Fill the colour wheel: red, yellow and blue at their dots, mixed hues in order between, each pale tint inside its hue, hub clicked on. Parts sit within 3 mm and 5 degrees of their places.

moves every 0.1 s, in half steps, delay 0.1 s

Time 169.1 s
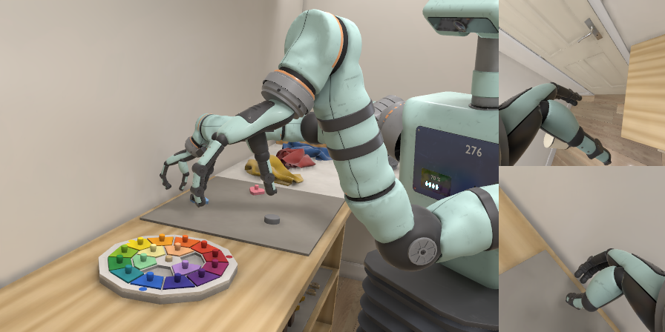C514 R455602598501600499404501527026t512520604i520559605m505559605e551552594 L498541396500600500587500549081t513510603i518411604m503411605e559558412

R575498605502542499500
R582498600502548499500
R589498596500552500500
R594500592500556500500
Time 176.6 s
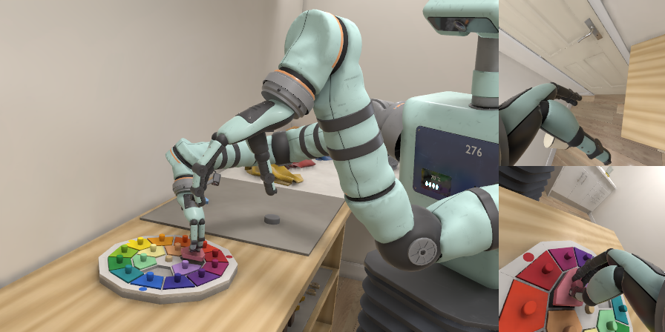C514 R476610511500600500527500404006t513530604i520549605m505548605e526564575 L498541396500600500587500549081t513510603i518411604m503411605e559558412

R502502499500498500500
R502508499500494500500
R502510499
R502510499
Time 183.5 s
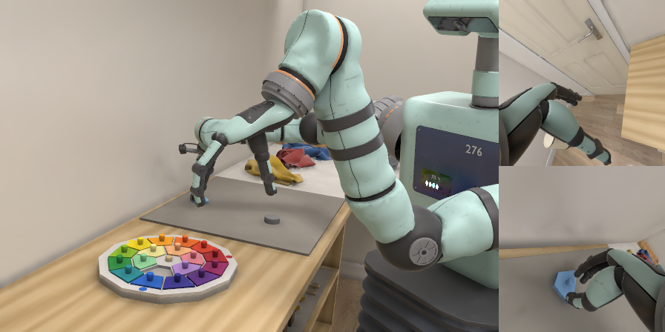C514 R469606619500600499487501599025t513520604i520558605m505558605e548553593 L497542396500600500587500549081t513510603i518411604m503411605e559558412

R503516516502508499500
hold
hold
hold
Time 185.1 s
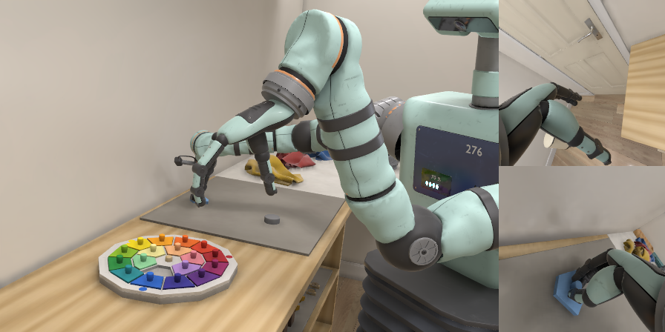C514 R469616624500600499496501600009t513526604i520548605m506548606e544558589 L498541396500600500587500549081t513510603i518411604m503411605e559558412

R504494499t501511497i499497498m499494497
R504478499t501510497
R501460497i499495499m500495498
R499452492500492500500t500508498i499495499
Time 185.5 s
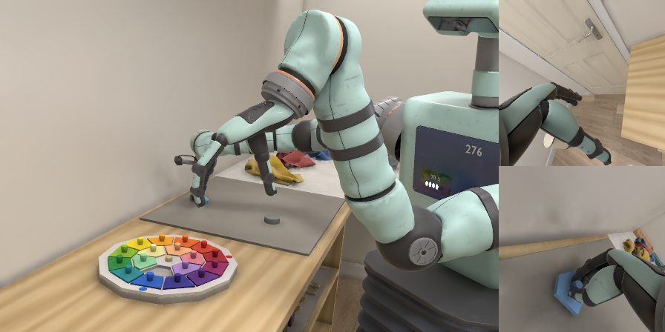C514 R469614623500600499496501600007t513529604i520549605m505547605e544557590 L497542396500600500587500549081t513510603i518411604m503411605e559558412

R495452485500482500500
R491458474500468500500i499495498
R484464461500456500500
R478476450500444500500
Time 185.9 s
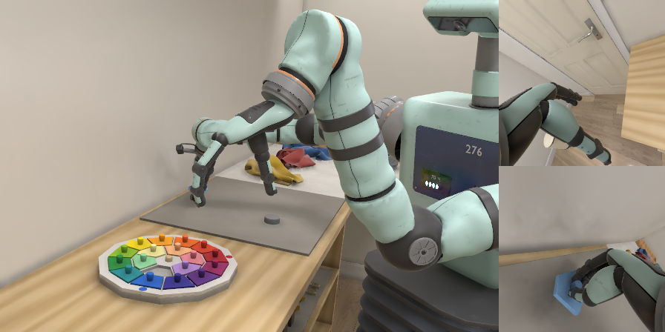C514 R467605620500600499482501598007t513528604i520548605m505547605e547552592 L498542396500600500587500549081t513510603i518411604m503411605e559558412

R476486443500434500500t500511497i499495498m500495498
R477492440500430500500t501512496i499494498m500494498
R476496438498428501500m500494497
R477496436498430501500
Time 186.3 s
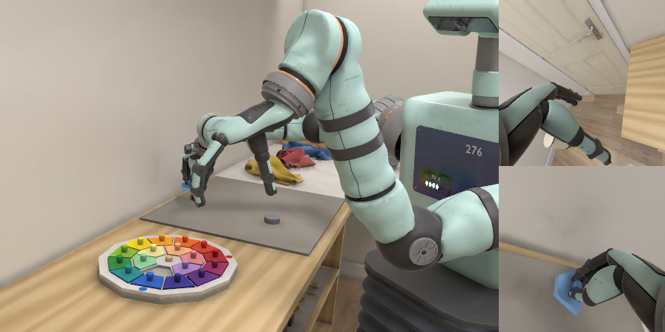C514 R462602608501600500439500579006t513528604i520548605m505547605e551551594 L498542396500600500587500549081t513510603i518411604m503411605e559558412

R479496435498430501500t500512496
R479498435498430501500
R481498435498430501500
R482496432498430501500
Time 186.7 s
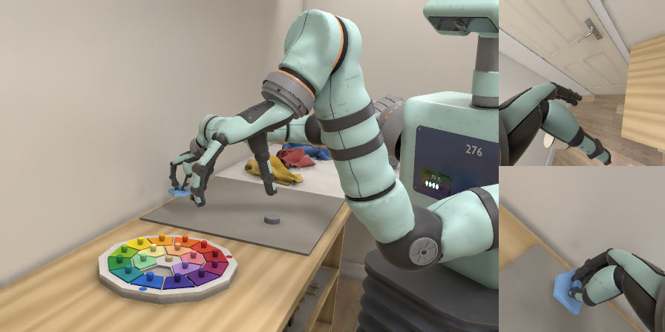C514 R457602594501600500407501537006t513529604i520548605m506546605e552553594 L498541396500600500587500549081t513510603i518411604m503411605e559558412

R484496431498430501500
R485496429498428501500
R487496428500428500500
R489496426498430501500
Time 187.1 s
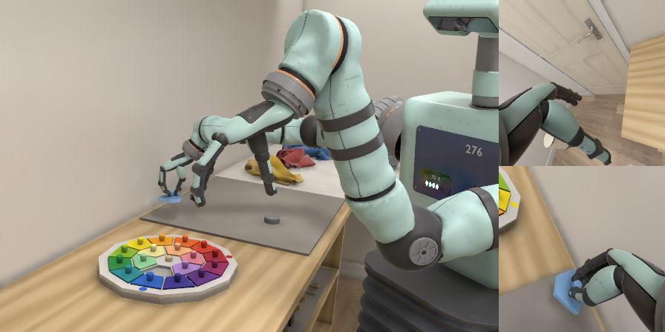C514 R453602579501600501401501485006t513529604i520548605m506547605e548555592 L498541396500600500587500549081t513510603i518411604m503411605e559558412

R492498424497430499500
R494496422497428499500
R495496419498430501500
R499496418500430500500
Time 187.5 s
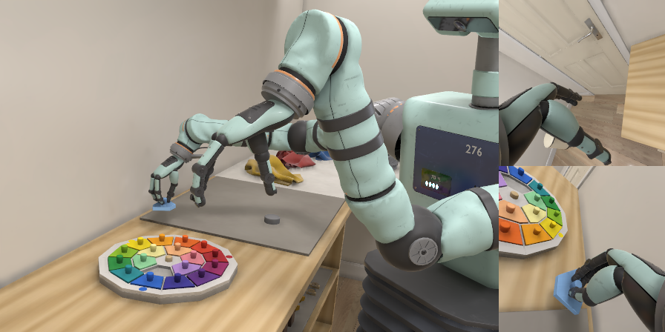C514 R450602563501600501423501436006t513529604i520548605m506547605e539559586 L498542396500600500587500549081t513510603i518411604m503411605e559558412

R500496415500430500500
R503496412497430499500
R507494411499430498500
R510494409500430500500
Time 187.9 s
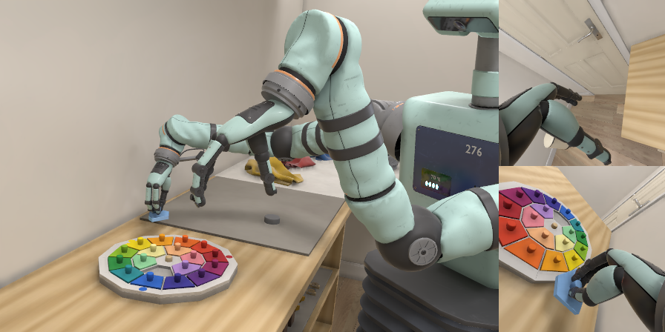C514 R450602545500600501466501406006t513529604i520548605m506547605e527561577 L498542396500600500587500549081t513510603i518411604m503411605e559558412

R513494406500430500500
R516496401499430498500
R520496400499430498500
R527498395500432500500
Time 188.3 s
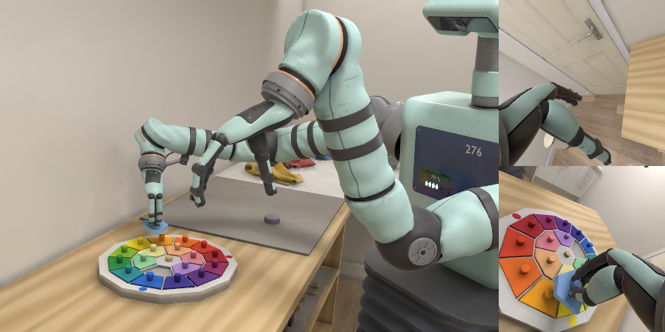C514 R452602524500600501520501402006t513529604i520548605m506547605e515562563 L497542396500600500587500549081t513510603i518411604m503411605e559558412

R530502394500434500500
R530512405500442500500
R527520420500454500500
R521526446500468500500
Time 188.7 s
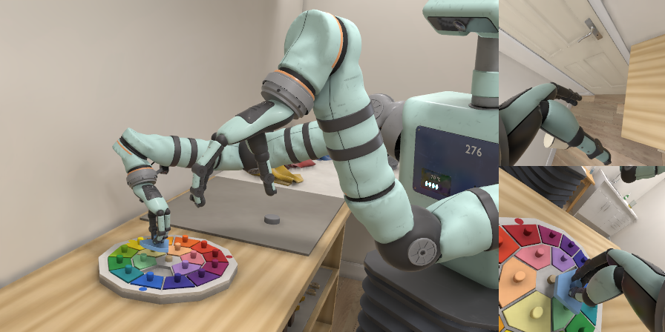C514 R457604504500600501560501420006t513529604i520548605m506547605e507563546 L497542396500600500587500549081t513510603i518411604m503411605e559558412

R516524467500480500500
R509514484
R506502494
hold
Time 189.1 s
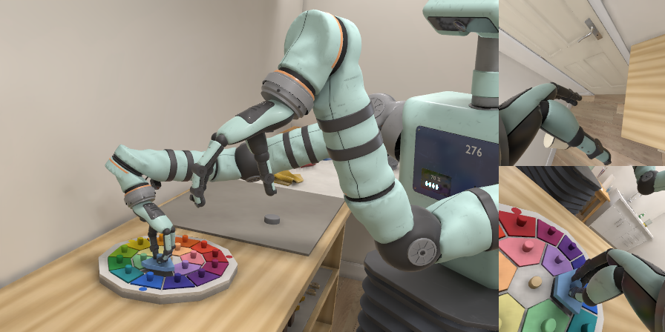C514 R460610493500600501576501435006t513529604i520548605m506547605e505566538 L497542396500600500587500549081t513510603i518411604m503411605e559558412

hold
hold
hold
R500500500492506496500
R500506500489510493500
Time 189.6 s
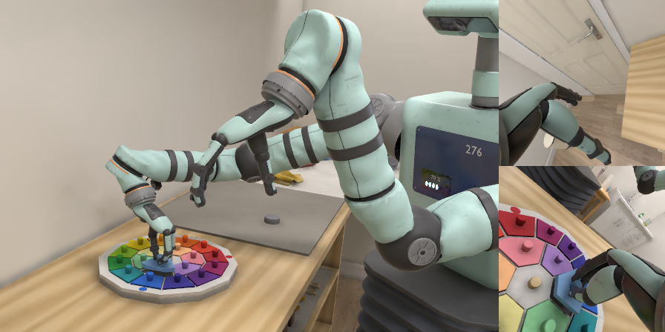C514 R460610493500600501576501435006t513529604i520548605m506547605e505566538 L497542396500600500587500549081t513510603i518411604m503411605e559558412

R502510499492508496500
R502510499
R504508501500500500500
R504506501
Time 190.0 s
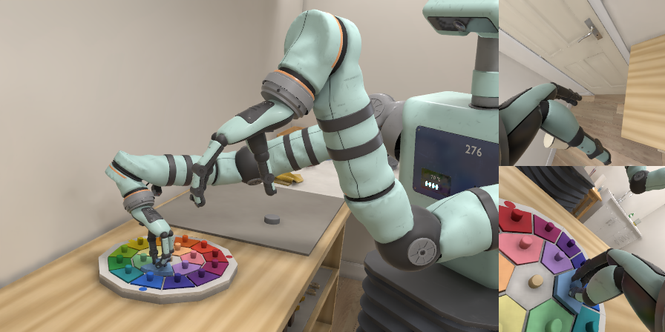C514 R460612493503600495572494431006t513529604i520548605m506547605e506568538 L497542396500600500587500549081t513510603i518411604m503411605e559558412

R504504499
R502500499
hold
hold
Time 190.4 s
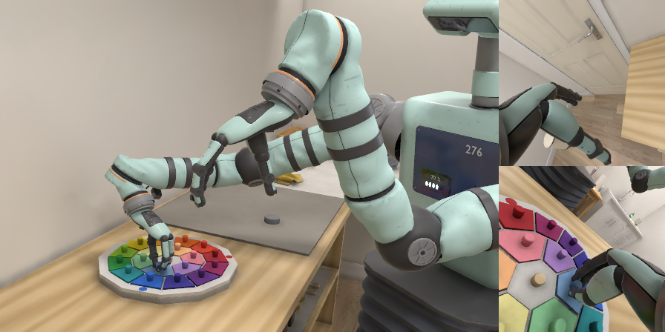C514 R460614493503600495573495431006t513529604i520548605m506547605e506568537 L497542396500600500587500549081t513510603i518411604m503411605e559558412

Rt501509497i499495498m499495498
Rt500503499i499498499m500498499
Rt500499500i500501500m500501500
R504496499t500498500i500501500
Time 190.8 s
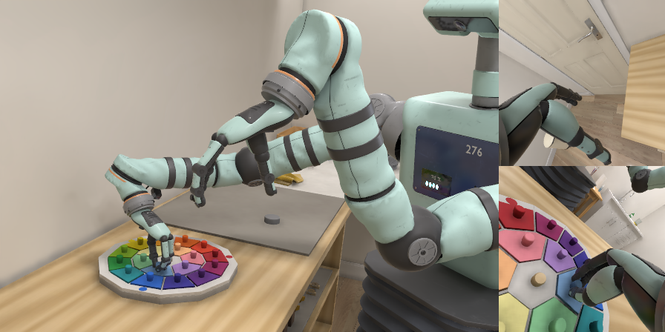C514 R460614493503600495573495431007t513529604i520549605m506547605e506568537 L498542396500600500587500549081t513510603i518411604m503411605e559558412

R504494499t500498500i500502500m500502500
R503492501t500497500i500502500m500502500
R503478501t500494500i500506500m500508500
R503464501t500489500i500511500m500512500
